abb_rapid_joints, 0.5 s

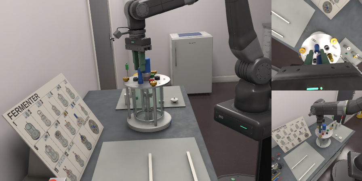R joints 12 27 74 0 79 -23, 532 -166 268, 0 0 -100, 18 -98 0, 26. Torso joints 447. Base. Camera 985 719 512, -41 -85 -32, -89 46 -8
MoveAbsJ [12.0,27.2,74.2,0.2,78.6,-22.5], vmax, fine, tool0;
g_MoveTo 25.8;
Set_torso [447.0];
Set_base [0.0,0.0,0.0];

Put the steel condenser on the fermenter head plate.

MoveAbsJ [17.7,24.3,67.5,0.2,88.2,-19.6], vmax, fine, tool0;
g_MoveTo 48.2;
Set_base [-0.1,0.3,0.0];
